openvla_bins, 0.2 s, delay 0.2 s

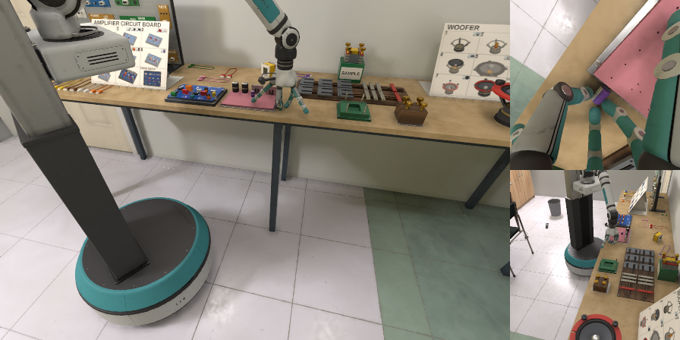R 111 -265 1028, 0 78 63, 44 -57 69, 20, tips 0 -18 147, 113 -37 129, 11 15 147, -11 14 147, -112 -36 130. Base. Camera 1239, -1 -78 -63

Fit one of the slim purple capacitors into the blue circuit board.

128 128 128 128 128 128 23 128 129 127 128 128 128 126 126 127 129 127 127 128 128 128 128 128 128
